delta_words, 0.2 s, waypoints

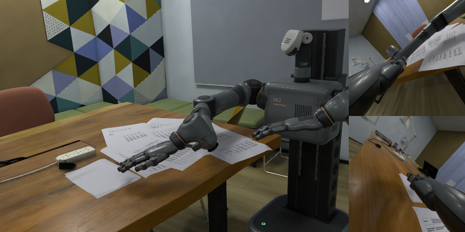R -108 495 961, -29 95 -10, -94 -30 -14, 27, tips 58 103 74, 33 142 96, 6 150 105, -22 144 97. L 319 419 960, -30 95 9, 92 32 -22, 28, tips 57 -103 74, 33 -142 97, 6 -153 101, -22 -144 96. Camera 1258, -2 29 96, 100 7 0

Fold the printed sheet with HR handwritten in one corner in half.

R left 10 up 3 away 2 tipnear 1 ccw 9 tipright 1 open 1t500500500i500500500m500502497r500502498 L down 1 near 1 tipaway 0 close 1t501500500i500500500m500500500
